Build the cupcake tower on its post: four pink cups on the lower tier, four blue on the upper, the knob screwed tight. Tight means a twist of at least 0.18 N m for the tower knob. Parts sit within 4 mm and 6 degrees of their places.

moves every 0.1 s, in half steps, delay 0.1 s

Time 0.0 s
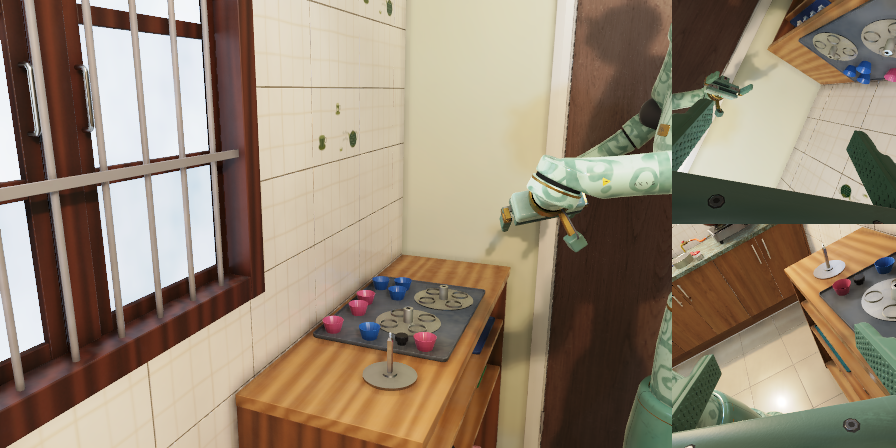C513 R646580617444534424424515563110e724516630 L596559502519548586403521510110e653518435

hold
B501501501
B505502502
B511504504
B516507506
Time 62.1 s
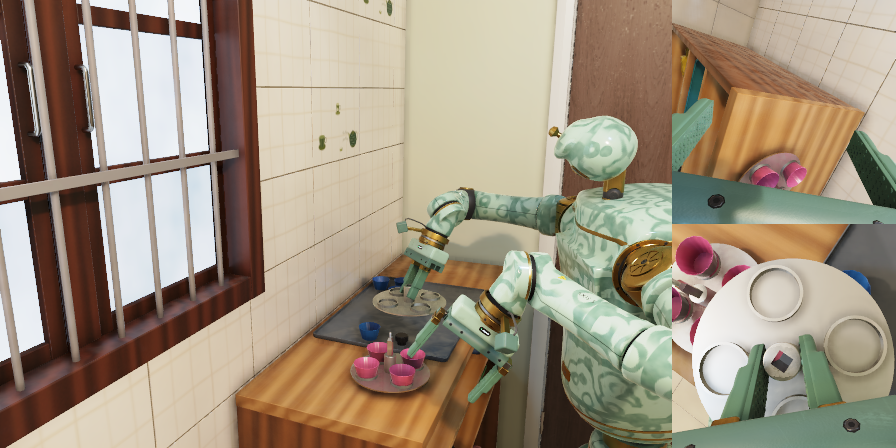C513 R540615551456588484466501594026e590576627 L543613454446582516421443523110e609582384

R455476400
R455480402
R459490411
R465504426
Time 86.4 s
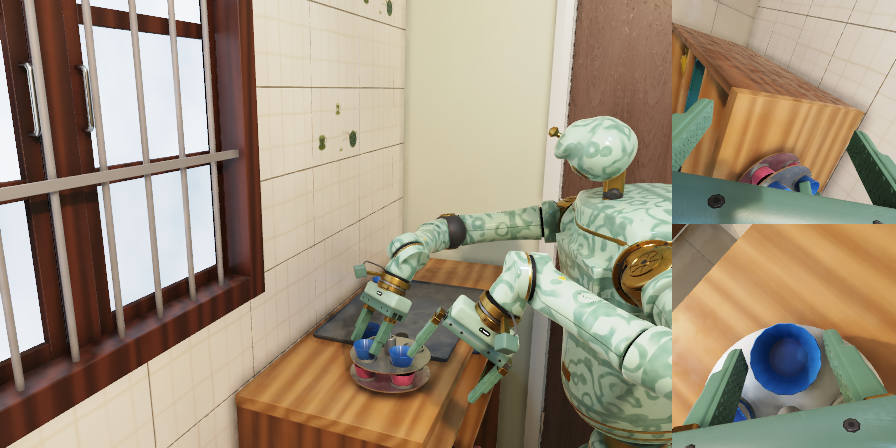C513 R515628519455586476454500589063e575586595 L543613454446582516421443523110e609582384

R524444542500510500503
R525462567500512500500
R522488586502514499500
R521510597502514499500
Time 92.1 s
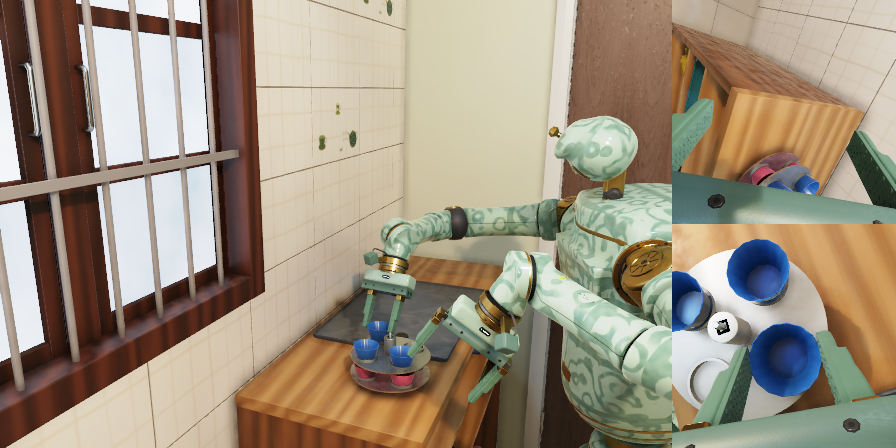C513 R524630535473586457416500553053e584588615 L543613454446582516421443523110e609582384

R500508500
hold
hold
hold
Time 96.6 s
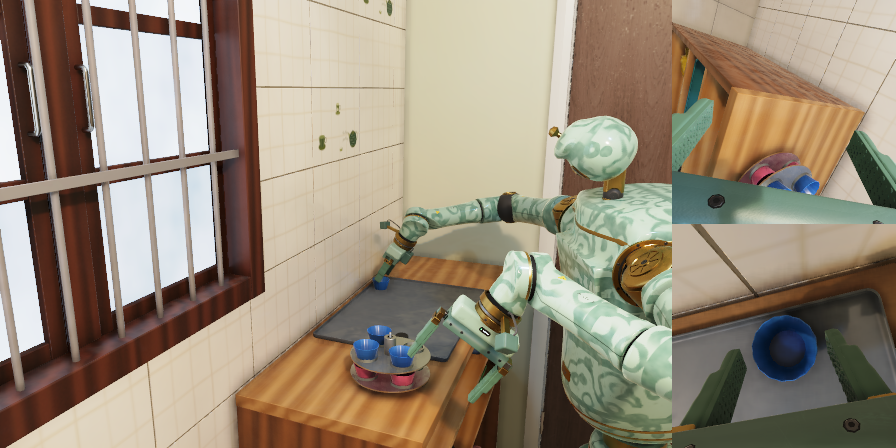C513 R537642663455586524545500589063e633586654 L543613454446582516421443523110e609582384

R492516506500500500497
R497506503
R500500500
hold
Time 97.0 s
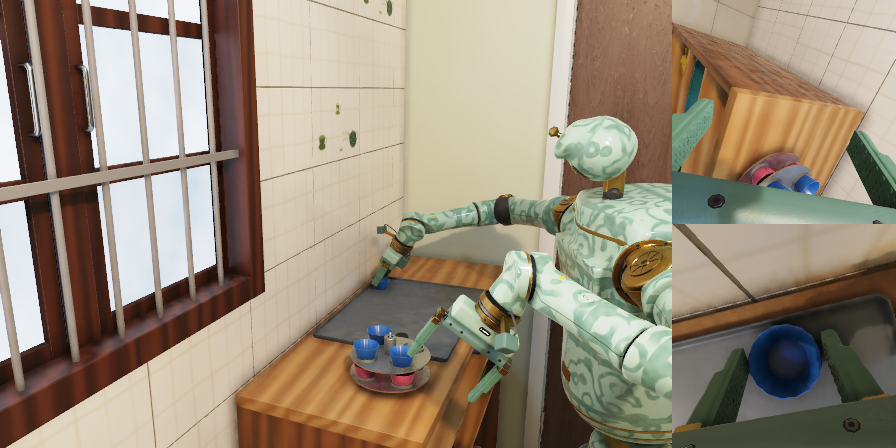C513 R536645663455586524545500589060e632587653 L543613454446582516421443523110e609582384

R502498499500500500497
hold
R500498500501500502497
hold
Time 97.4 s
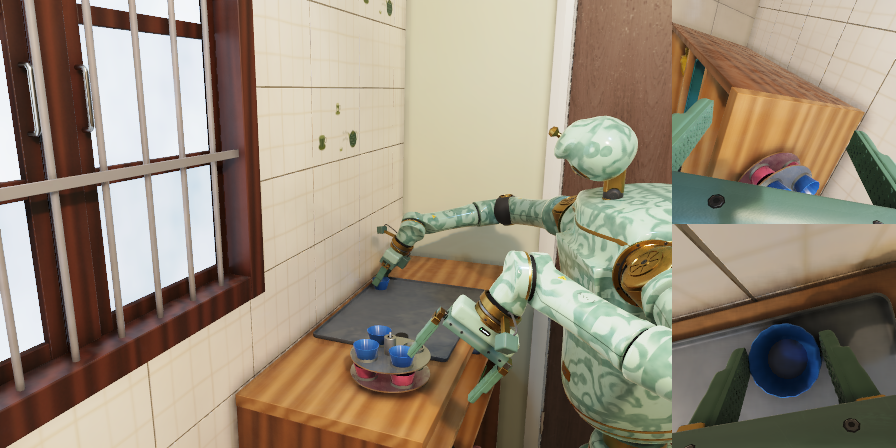C513 R536644663454586524545500589055e632587653 L543613454446582516421443523110e609582384

R500500500500500500497
hold
hold
hold
R500478496500496500500
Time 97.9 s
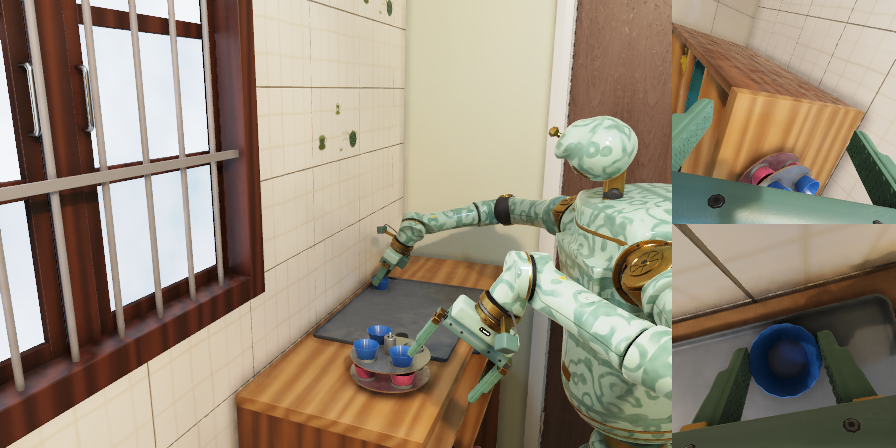C513 R535645663454586524546500589054e632587653 L543613454446582516421443523110e609582384

R500458489500490500500
R502446469500484500500
R503448445500480500500
R503460417500476500500
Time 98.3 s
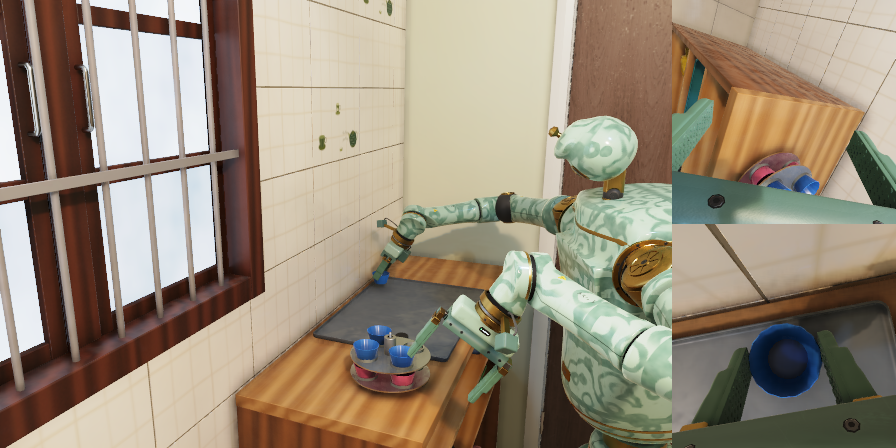C513 R536636659453586520538499593054e634584654 L543613454446582516421443523110e609582384

R503478397500476500500
R503486386500476500500
R504488384497478499500
R504488384497476499500
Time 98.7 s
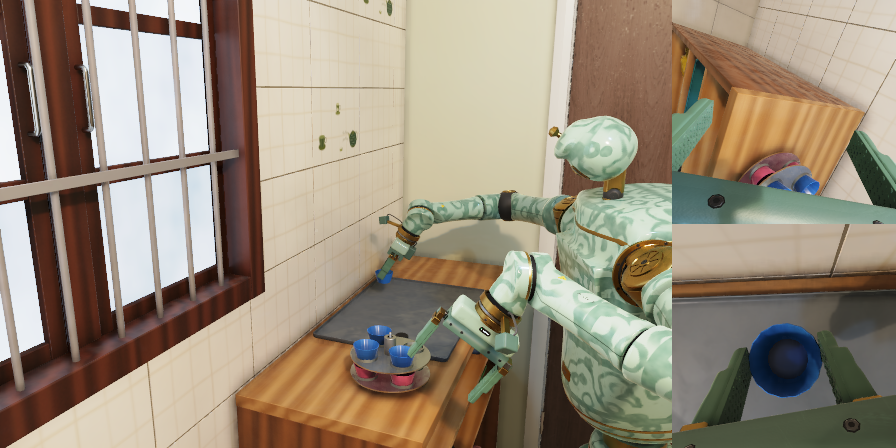C513 R536631637450586512521499598054e632584653 L543613454446582516421443523110e609582384

R506490383500476500500e468496491
R507490385500476500500
R505488386500476500500
R505488386499476498500
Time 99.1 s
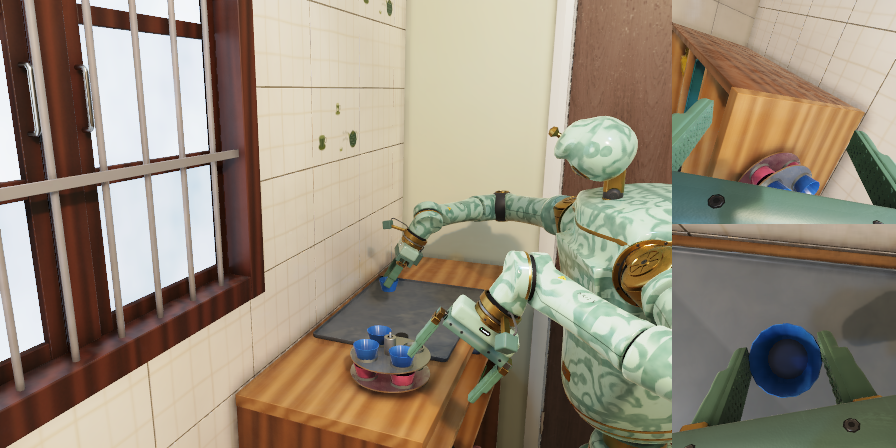C513 R537629613449586503504499600054e624584651 L543613454446582516421443523110e609582384

R505488386499478498500
R505488386498478501500
R507490385498476501500
R507488385500476500500
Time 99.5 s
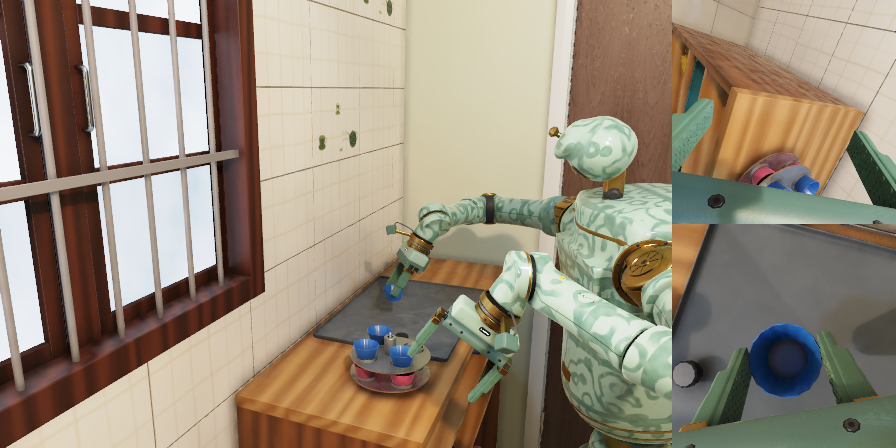C513 R538627586449586493486499599054e612585645 L543613454446582516421443523110e609582384

R507488385500476500500
R507488385500476500500
R508488387498478501500
R508488387498478501500e436490438
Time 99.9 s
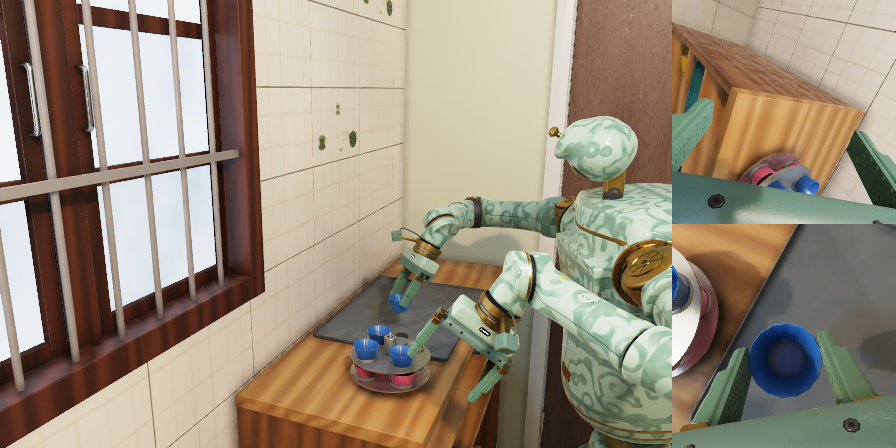C513 R539625564451586486471499596054e598585634 L543613454446582516421443523110e609582384

R508488387499476498500
R506488387500476500500
R505490392500478500500
R506500409498478501500
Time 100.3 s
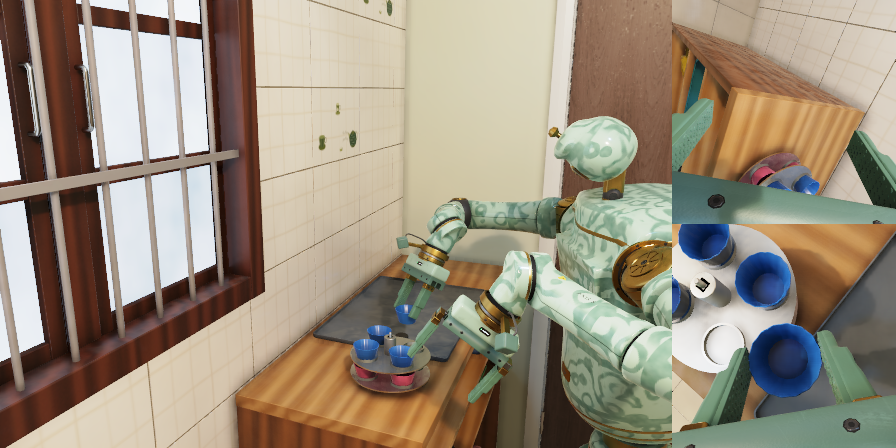C513 R540623540454586478455499590054e585583619 L543613454446582516421443523110e609582384

R505514429498480501500
R505528459498484501500
R503532481500490500500
R502520495500494500500
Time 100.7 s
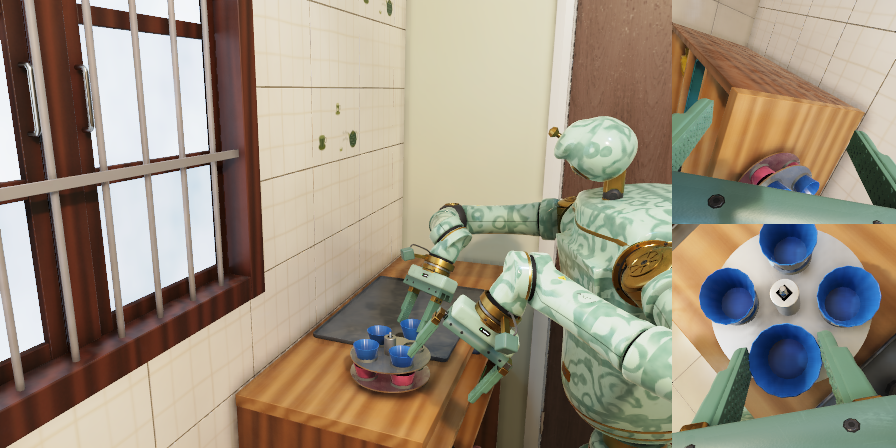C513 R541626527457586472444499583054e582586613 L543613454446582516421443523110e609582384

R502506499
R501500502
hold
hold
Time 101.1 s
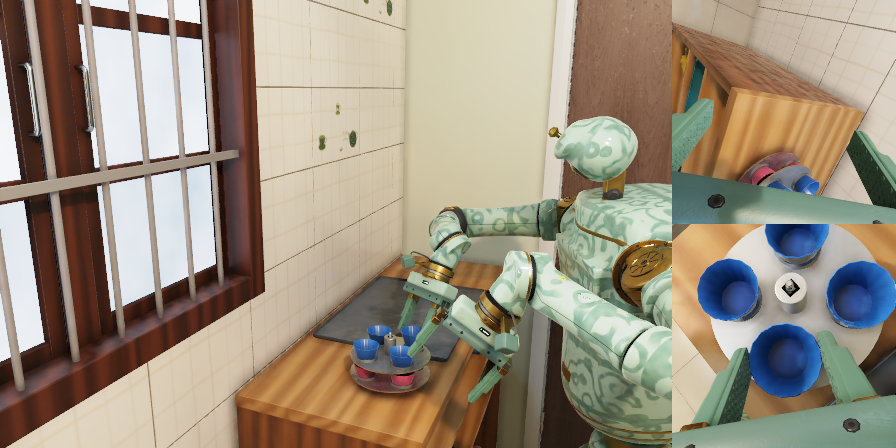C513 R541628527458586471443499582054e582587613 L543613454446582516421443523110e609582384

hold
R502504499
R502512499
R500514500
R500514500
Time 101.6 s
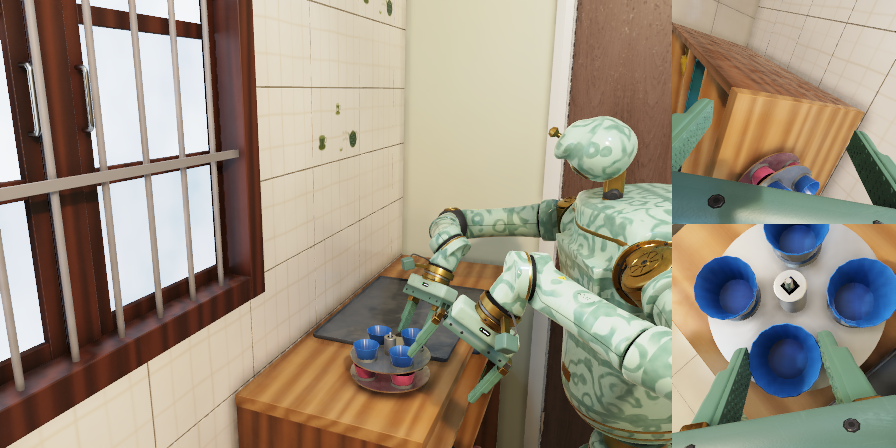C513 R541630527458586471443499582054e582588613 L543613454446582516421443523110e609582384

hold
hold
hold
R500500500500500500509
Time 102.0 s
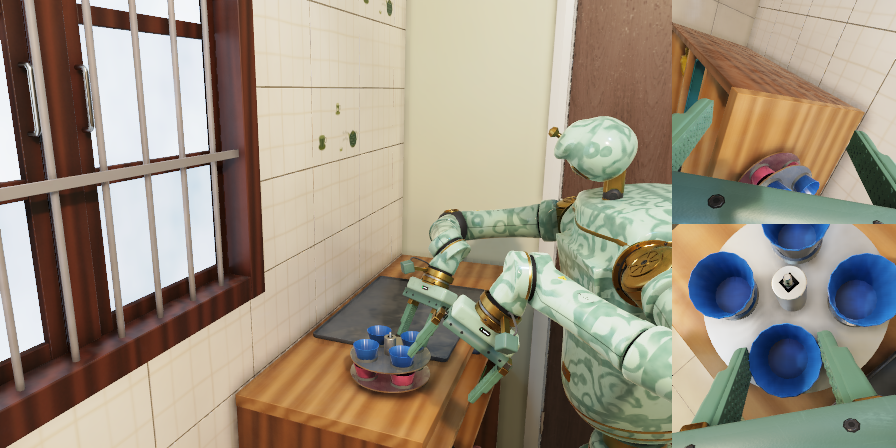C513 R541631527458586471443499582055e582589613 L543613454446582516421443523110e609582384

hold
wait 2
R503496501
R506488504502494499500
R509480507505488496500
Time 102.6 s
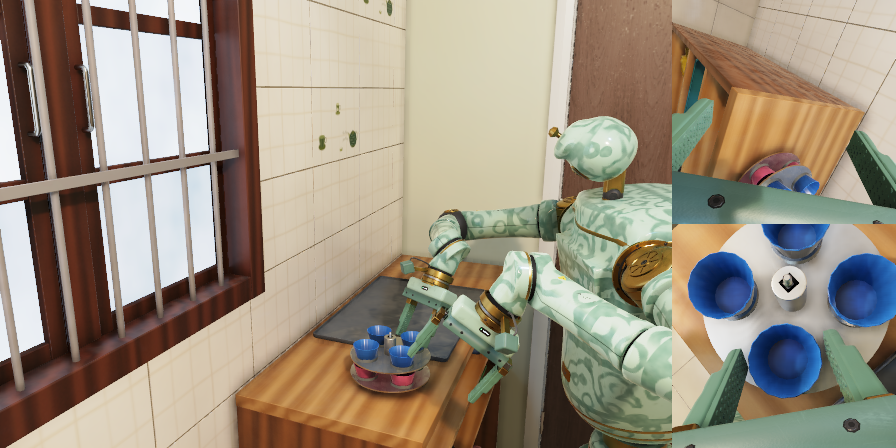C513 R541631527458586471443499582063e582588613 L543613454446582516421443523110e609582384

R514472514510480494500
R515470520514474492500
R512476530516470491500
R509486537518468491497
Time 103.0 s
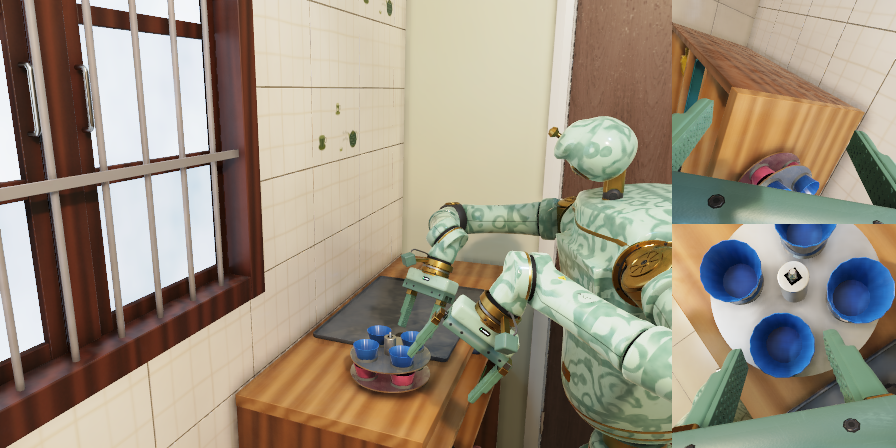C513 R544626530466590472430496572063e583581615 L543613454446582516421443523110e609582384

R503498544518468491500
R499510550517468489500
R494518554517468489500
R492522559518468491497
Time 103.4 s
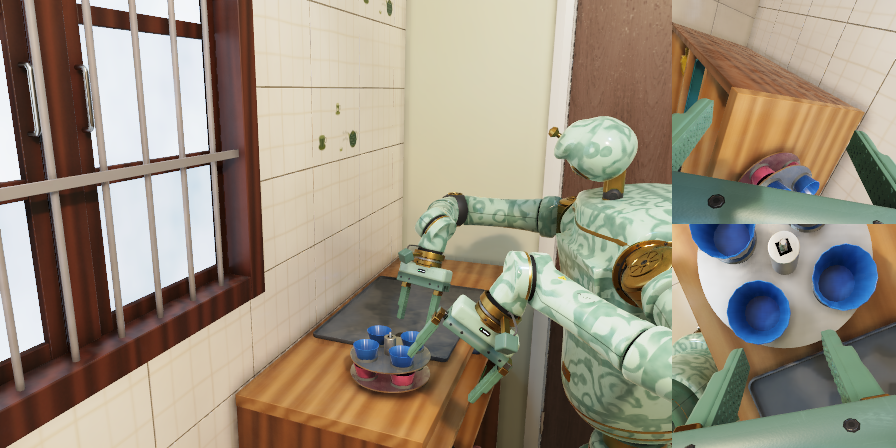C513 R544626540479595478415494553060e585577619 L543613454446582516421443523110e609582384

R492524559518468491500
R492524559518468491497
R490524560518466491500
R491524558518468491500
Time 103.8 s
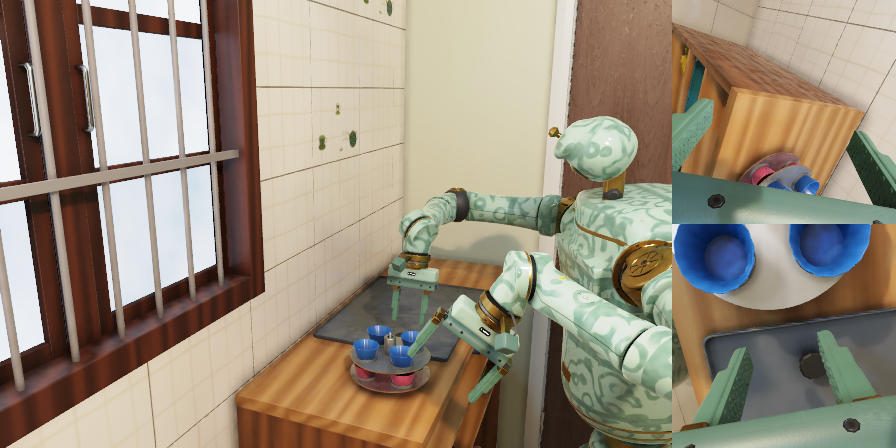C513 R542632554492599488404495527054e586574621 L543613454446582516421443523110e609582384

R493524551518470491500
R495526541516472491500
R497524525513478495500
R500520511509486496497
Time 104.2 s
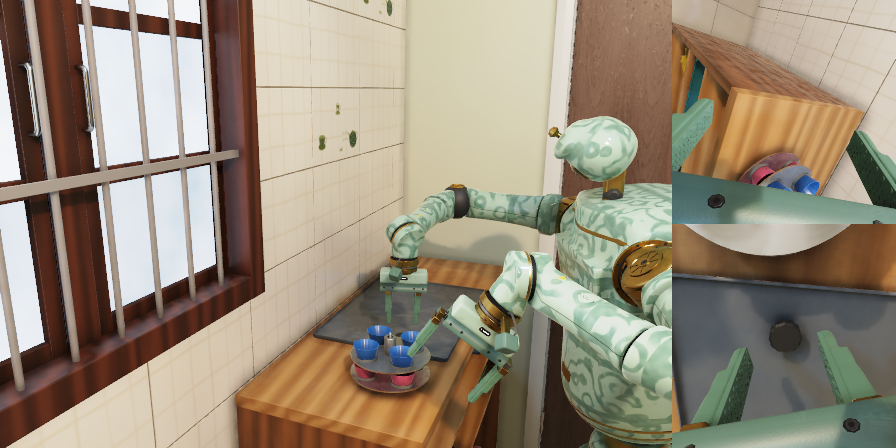C513 R541637562499600497400499509054e585573620 L543613454446582516421443523110e609582384

R502510504504492498497
hold
R500500500500500500500
hold
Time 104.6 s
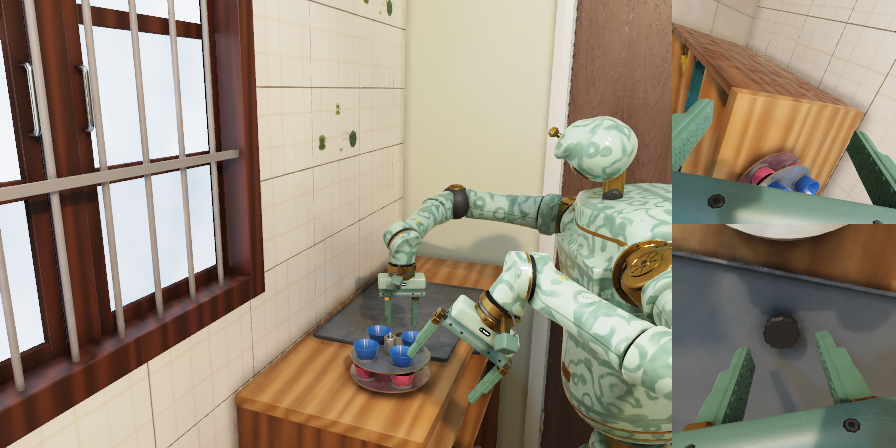C513 R541639563500600500400500504051e585573619 L543613454446582516421443523110e609582384

hold
hold
hold
R503510497501500502497
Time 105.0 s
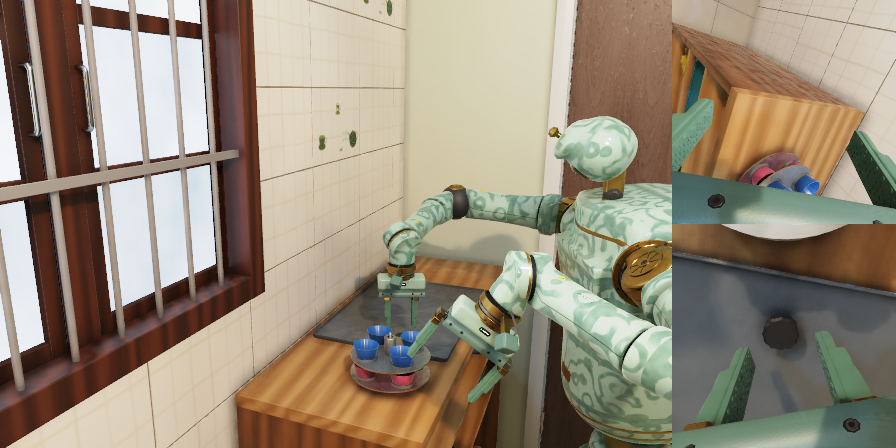C513 R540639563500600500400500504051e585573619 L543613454446582516421443523110e609582384

R504522494501500502494
R506534493
R504538494
R501534497
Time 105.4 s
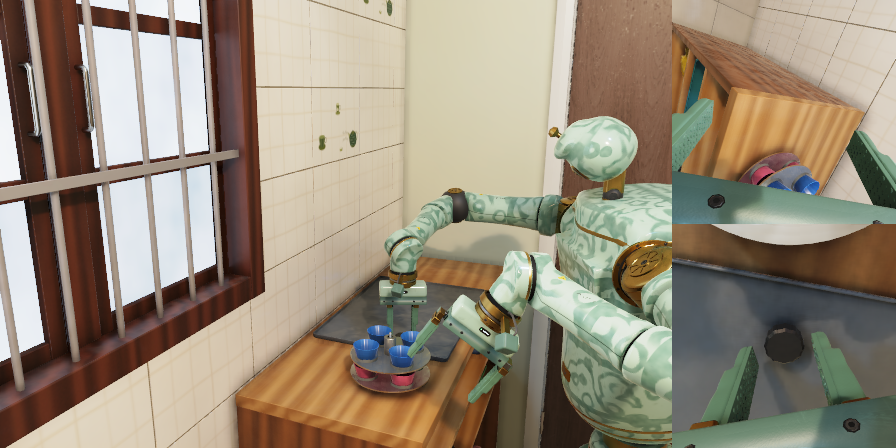C513 R541646562500600500400500504045e584577618 L543613454446582516421443523110e609582384

R500524500
R501512502
R502504499500500500497
hold
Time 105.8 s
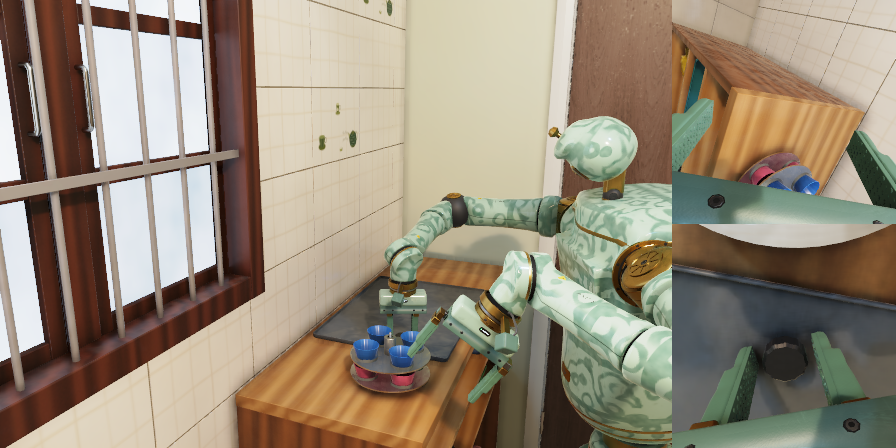C513 R541649562499600500400499504044e584579618 L543613454446582516421443523110e609582384

R500500500500500500481
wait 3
R501500502500500500493
R501500502500500500504
hold
hold
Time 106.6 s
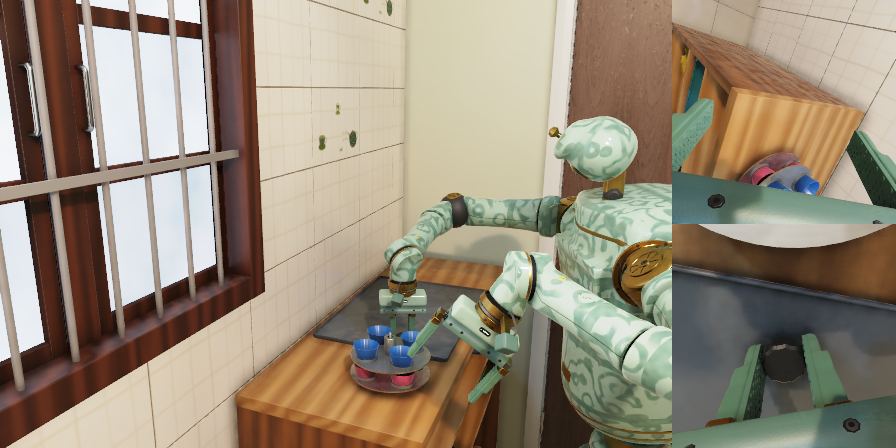C513 R541649562500600500400500504031e584579618 L543613454446582516421443523110e609582384

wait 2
R502486499500494500500
R502470499500486500500
R498450496500478500500
R498440490500472500500
R496436480500466500500
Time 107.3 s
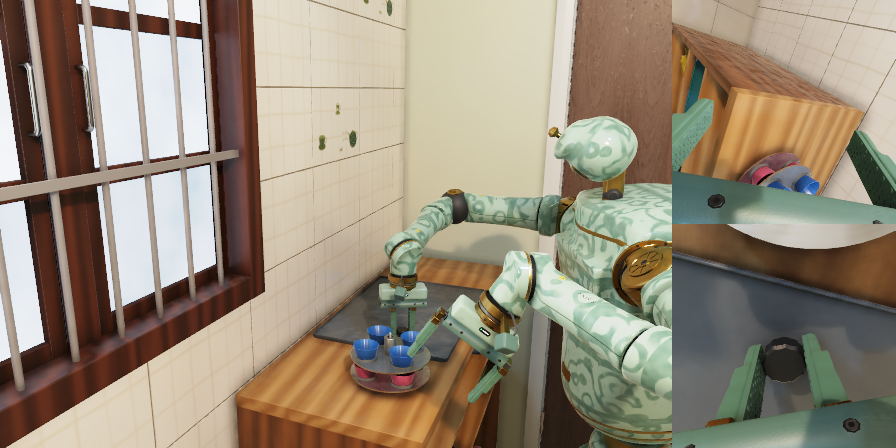C513 R541640561499600500401499489031e584573618 L543613454446582516421443523110e609582384

R493438473500464500500
R489444463500464500500
R485450454500464500500
R484456444500464500500
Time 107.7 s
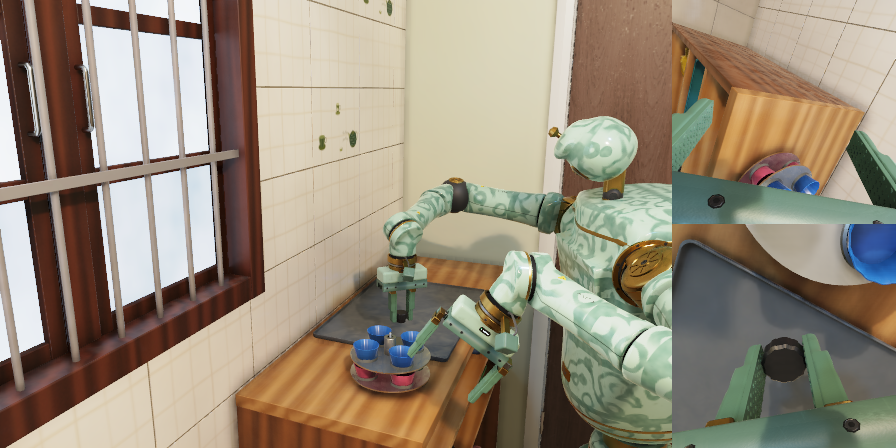C513 R539630555499600500406499467031e581565611 L543613454446582516421443523110e609582384

R482462436500464500500
R481466432500464500500
R477468429500464500500
R479470429500464500500
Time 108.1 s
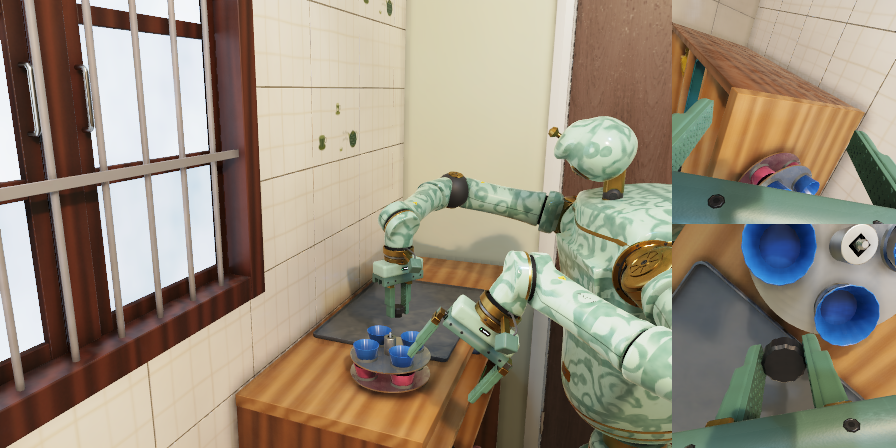C513 R535622541500600500418500443031e577560597 L543613454446582516421443523110e609582384

R479470429499464503500
R482472434499468503500
R484476444500472500500
R489486461500478500500
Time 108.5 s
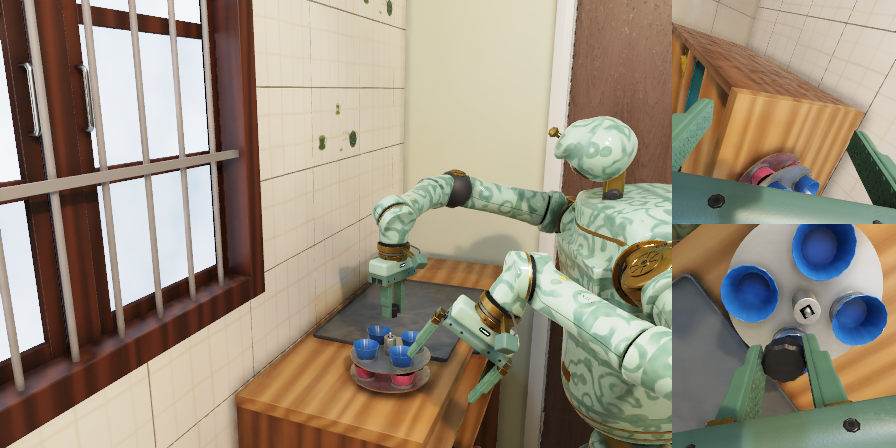C513 R531616527500600500434500425031e575558582 L543613454446582516421443523110e609582384

R493496479498486501500
hold
R500500500500498500500
hold
